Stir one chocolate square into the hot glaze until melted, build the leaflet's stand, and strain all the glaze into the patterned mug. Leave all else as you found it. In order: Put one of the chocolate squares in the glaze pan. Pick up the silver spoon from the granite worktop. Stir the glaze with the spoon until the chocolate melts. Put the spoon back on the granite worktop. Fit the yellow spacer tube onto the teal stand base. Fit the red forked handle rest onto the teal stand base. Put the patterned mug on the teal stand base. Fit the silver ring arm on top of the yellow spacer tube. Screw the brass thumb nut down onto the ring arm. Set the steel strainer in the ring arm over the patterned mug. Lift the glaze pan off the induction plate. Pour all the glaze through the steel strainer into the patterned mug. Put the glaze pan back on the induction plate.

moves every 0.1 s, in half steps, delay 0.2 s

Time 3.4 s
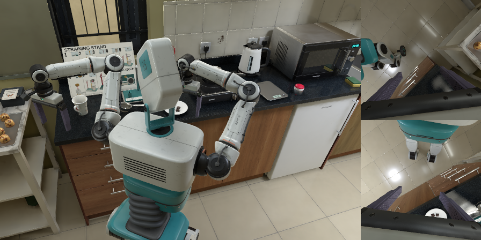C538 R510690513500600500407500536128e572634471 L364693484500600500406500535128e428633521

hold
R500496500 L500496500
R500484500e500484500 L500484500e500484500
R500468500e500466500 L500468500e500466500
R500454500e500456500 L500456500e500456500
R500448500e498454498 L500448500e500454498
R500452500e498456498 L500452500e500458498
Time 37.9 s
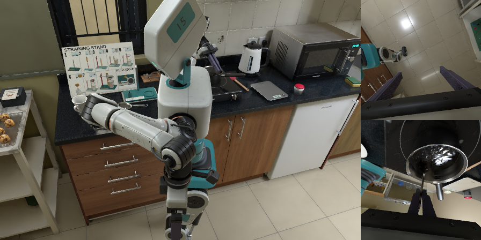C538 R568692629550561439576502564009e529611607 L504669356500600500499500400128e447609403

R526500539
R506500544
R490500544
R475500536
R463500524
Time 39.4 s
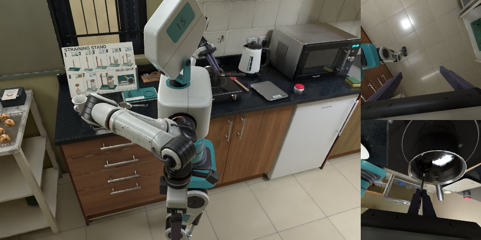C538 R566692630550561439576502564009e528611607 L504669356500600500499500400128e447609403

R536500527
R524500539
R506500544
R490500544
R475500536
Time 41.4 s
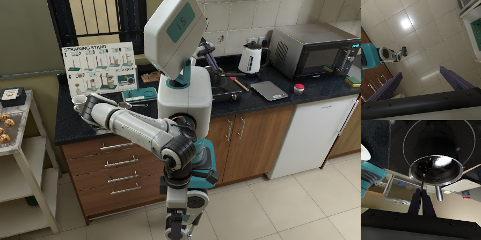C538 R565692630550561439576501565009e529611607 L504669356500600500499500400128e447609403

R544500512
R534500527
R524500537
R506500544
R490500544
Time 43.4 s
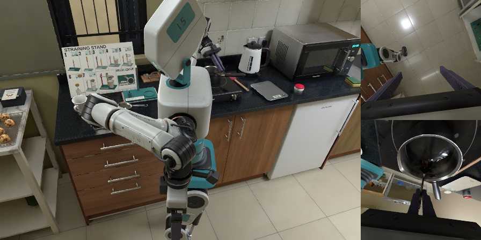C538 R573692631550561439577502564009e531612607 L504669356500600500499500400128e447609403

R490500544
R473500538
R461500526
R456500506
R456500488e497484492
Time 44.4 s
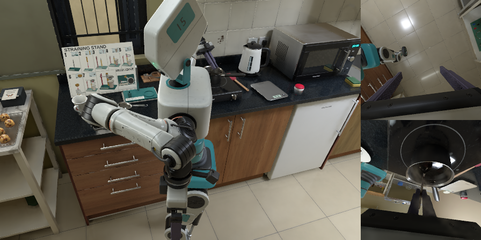C538 R562692636551561439576501565009e527616611 L504669356500600500499500400128e447609403

R539500476
R546500493
R544500510
R534500527
R524500539
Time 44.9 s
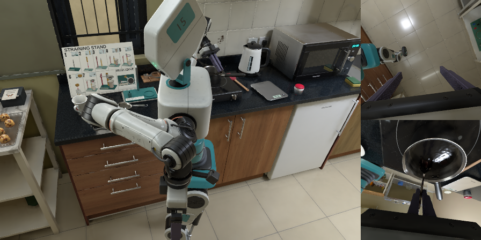C538 R571692629550561439577502564009e532611606 L504669356500600500499500400128e447609403

R507500546
R490500544
R475500534
R463500524
R456500506
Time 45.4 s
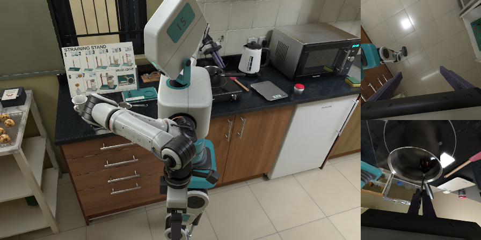C538 R572692641550561439577502564009e529622613 L504669356500600500499500400128e447609403

R457500494
R473498492
hold
hold
hold
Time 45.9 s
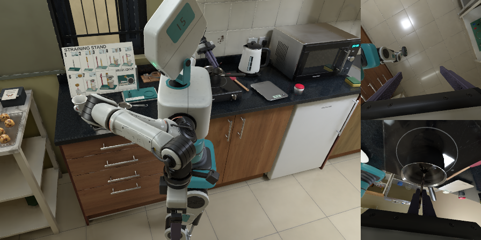C538 R564692641550561439576502565009e527620613 L504669356500600500499500400128e447609403

hold
R491500481
R484502462
R493500454
R508498456
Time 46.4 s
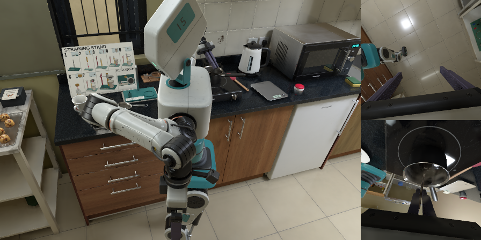C538 R563692638550561439576502565009e527619612 L504669356500600500499500400128e447609403

R525500466
R539500476e526488484
R544500494
R544500510
R536500527
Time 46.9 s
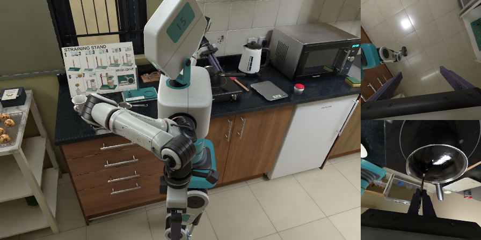C538 R568692629550561439577502564009e531611606 L504669356500600500499500400128e447609403

R524500539
R506500544
R490500544
R475500536
R461500524
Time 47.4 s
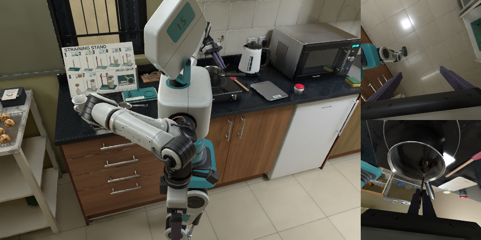C538 R574692639550561439577502564009e531620612 L504669356500600500499500400128e447609403

R456500506
R456498490
R464498473
R476500461
R493500454
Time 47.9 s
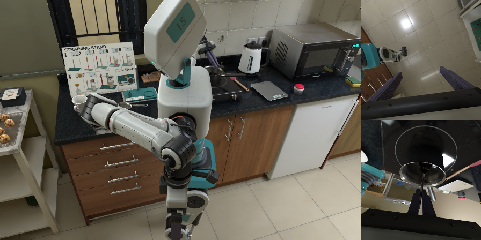C538 R563692639551561439576501565009e527619612 L504669356500600500499500400128e447609403

R510500456
R525500464
R537500476
R544500494
R546500510
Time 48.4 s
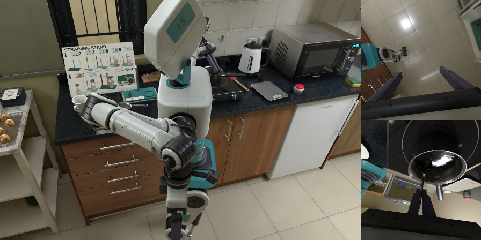C538 R566692630550561439576502564009e530611607 L504669356500600500499500400128e447609403

R536500527
R524500539
R507500546
R490500544
R475500536
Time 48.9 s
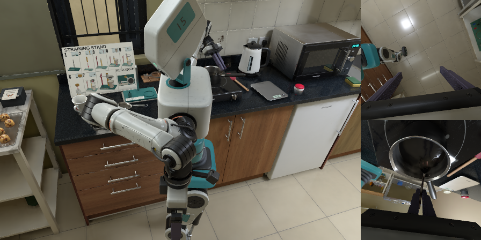C538 R575692635550561439577502564009e533616609 L504669356500600500499500400128e447609403

R463500524
R456500506
R456500490
R464498473e506472483
R474498461
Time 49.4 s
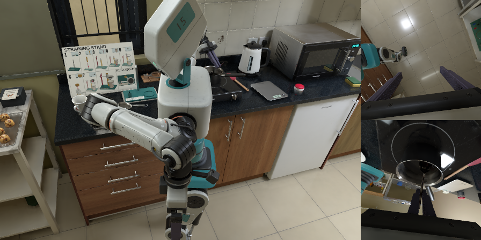C538 R566692642551561439576501565009e528622614 L504669356500600500499500400128e447609403

R493500454
R510500456
R525500464
R537500476
R546500493
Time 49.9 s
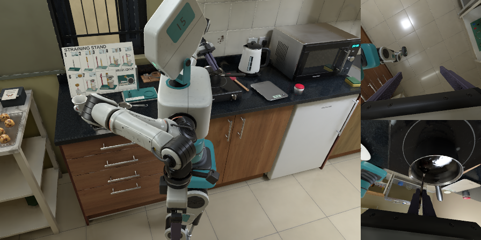C538 R565692630550561439576501565009e531612607 L504669356500600500499500400128e447609403

R546500510
R536500527
R524500539
R504500544
R488500544
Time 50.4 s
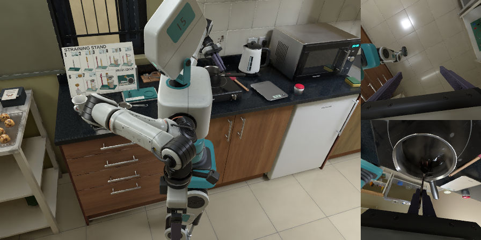C538 R575692633550562439577502564009e534614607 L504669356500600500499500400128e447609403

R475500536
R463500524
R456500506
R456500492
R475500492
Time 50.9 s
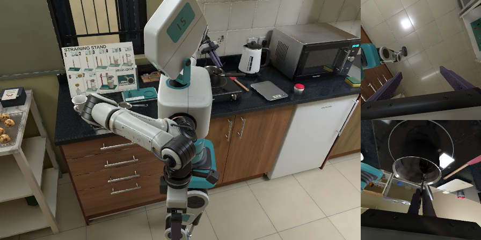C538 R569692642550561439576502565009e529623614 L504669356500600500499500400128e447609403

R492500497
R500500500
hold
hold
R491500481
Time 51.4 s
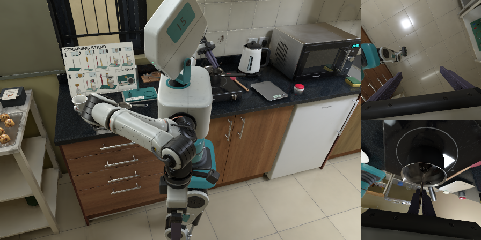C538 R564692641550561439576502564009e528621613 L504669356500600500499500400128e447609403

R483500464
R491498455
R510498454
R527500464
R539500476
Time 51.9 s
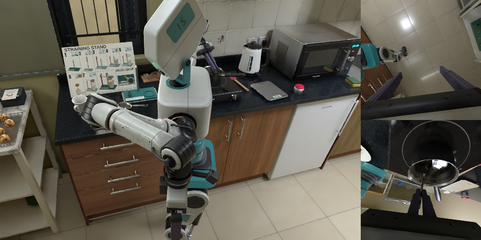C538 R563692632551561439576501565009e530613608 L504669356500600500499500400128e447609403

R544500494e521502493
R544500510
R536500527
R524500539
R507500546
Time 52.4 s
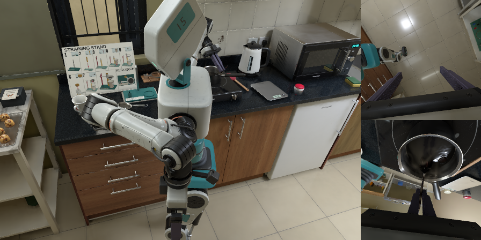C538 R573692631550562439577502564009e534613606 L504669356500600500499500400128e447609403

R490500544
R473500536
R461500524
R456500506
R456500490
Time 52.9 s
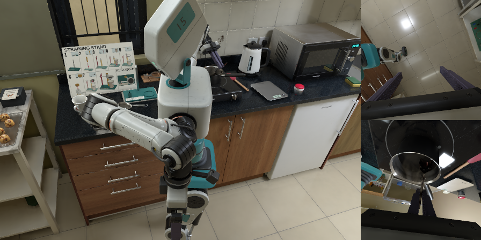C538 R571692642550561439576502564009e531622613 L504669356500600500499500400128e447609403

R464500473
R476500461
R493500454
R510500456
R525498464
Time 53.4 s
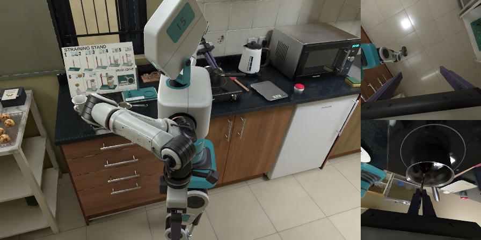C538 R562692636551561439576501565009e529617611 L504669356500600500499500400128e447609403

R537500476
R544500494
R544500510
R536500527
R526500539
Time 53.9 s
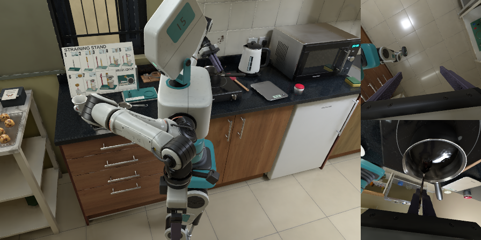C538 R572692630550562439577502564009e534613606 L504669356500600500499500400128e447609403

R507500546
R490500544
R475500536
R461500524
R454500507
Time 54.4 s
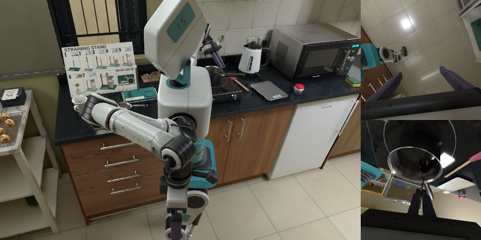C538 R573692641550561439577502564009e531622613 L504669356500600500499500400128e447609403

R456500490e499486494
R466498473
R476500461
R491500455
R510500456
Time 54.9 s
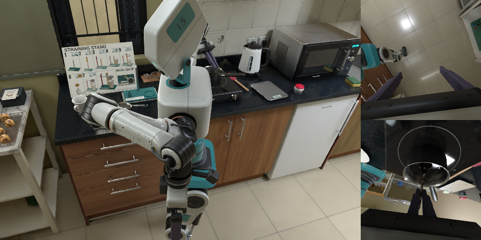C538 R563692638551561439576501565009e529619612 L504669356500600500499500400128e447609403

R527500464
R539500476
R544500494
R544500510
R536500527
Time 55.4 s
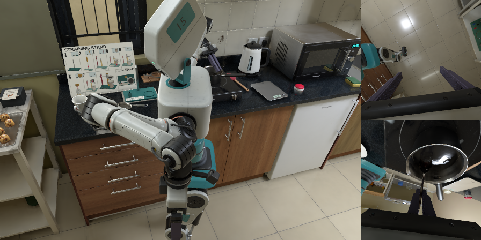C538 R569692629550561439577502564009e534612606 L504669356500600500499500400128e447609403

R524498539
R505500546
R490500544
R475500536
R463500524
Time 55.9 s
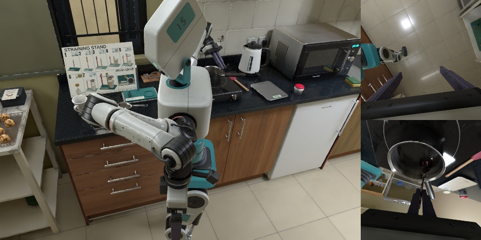C538 R575692638550561439577502564009e534619610 L504669356500600500499500400128e447609403

R454500507
R456500492
R475500492
hold
R500500500
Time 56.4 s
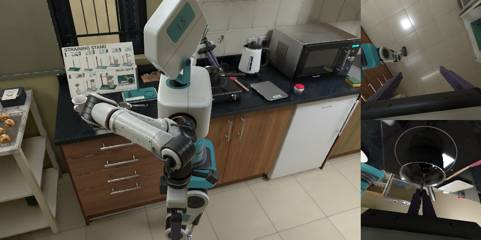C538 R564692641551561439576501565009e529621613 L504669356500600500499500400128e447609403

hold
hold
R494500487
R484500470
R488498459
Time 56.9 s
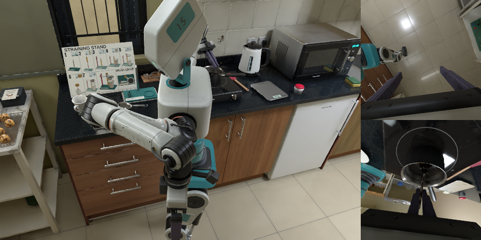C538 R564692641550561439576502564009e529621613 L504669356500600500499500400128e447609403

R504498455
R521500461
R534500469
R542500486
R545500504
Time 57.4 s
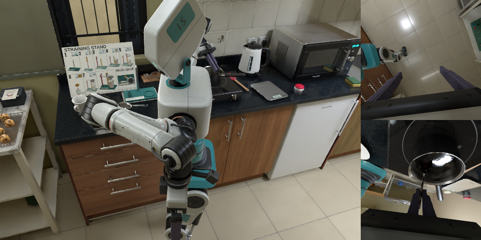C538 R565692630550561439576502565009e532612607 L504669356500600500499500400128e447609403

R540500523
R529500536
R512500543
R496500545
R479500539
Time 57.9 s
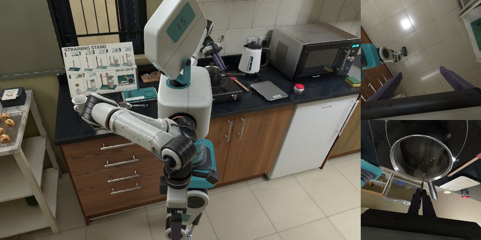C538 R575692634550561439577502564009e534616608 L504669356500600500499500400128e447609403

R466500529
R460500514
R457500496
R461500479
R469498466
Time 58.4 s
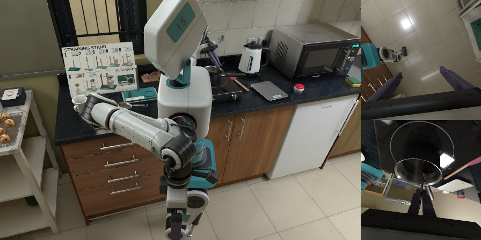C538 R566692642550561439576501565009e529622613 L504669356500600500499500400128e447609403

R486500458
R503500453
R520500459
R534500471
R543500488
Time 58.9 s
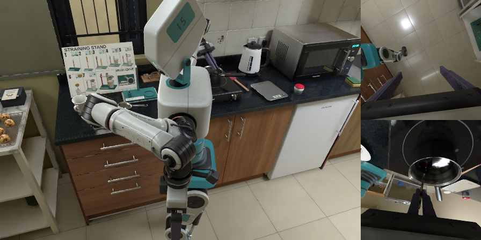C538 R563692632550561439576501565009e531614608 L504669356500600500499500400128e447609403

R545500504
R539498521
R529498534
R512500543
R497502547
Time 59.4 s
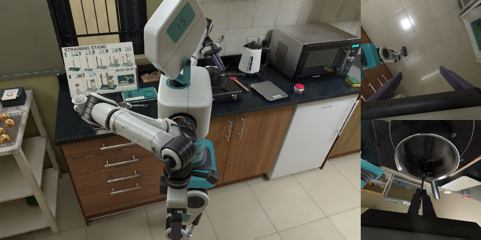C538 R574692632550562439577502564009e534614607 L504669356500600500499500400128e447609403

R480500541
R468500529
R459500512
R455498496
R459500480
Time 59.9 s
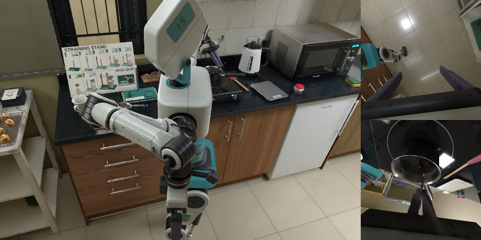C538 R570692642550561439576502564009e530623613 L504669356500600500499500400128e447609403

R469500466
R486500458
R503500453
R520500459
R534498471
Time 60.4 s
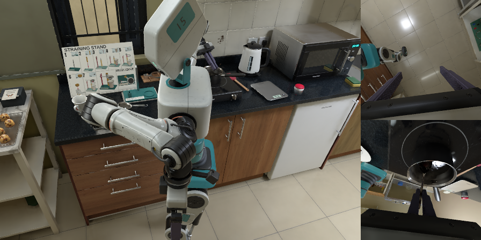C538 R563692633550561439576501565009e530614609 L504669356500600500499500400128e447609403

R543498488e523498489
R545500504
R539500521
R529500534
R514500542
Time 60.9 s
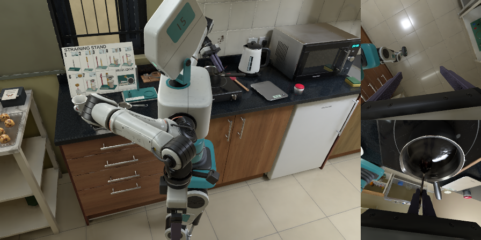C538 R572692630550561439577502564009e534612606 L504669356500600500499500400128e447609403

R496500545
R480500541
R466500529
R460500514
R457500496
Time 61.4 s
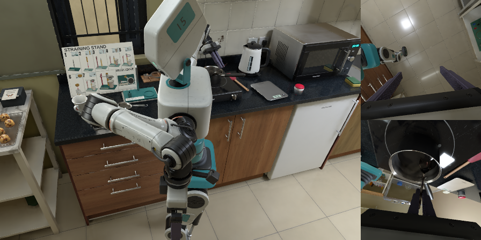C538 R571692642550561439576502564009e531623613 L504669356500600500499500400128e447609403

R466500491
R485498494
hold
hold
R491500481
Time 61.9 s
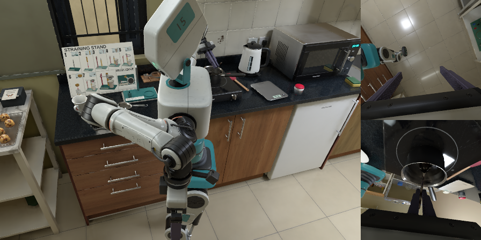C538 R564692641550561439576502565009e529621613 L504669356500600500499500400128e447609403

R482500462
R491500455
R510500456
R527500466
R537500476
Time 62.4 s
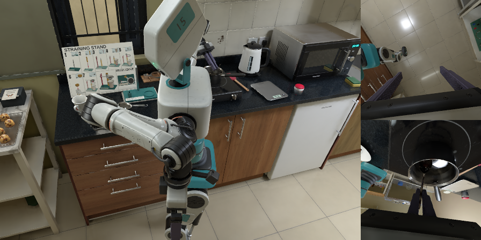C538 R563692632551561439576501565009e531613608 L504669356500600500499500400128e447609403

R544500494
R544500510
R536500527
R524500539
R507500546
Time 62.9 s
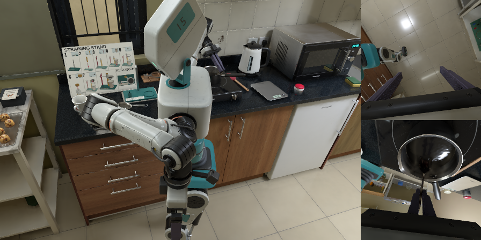C538 R573692631550562439577502564009e534613606 L504669356500600500499500400128e447609403

R490500544
R475500536
R463500524
R456500506
R456500490
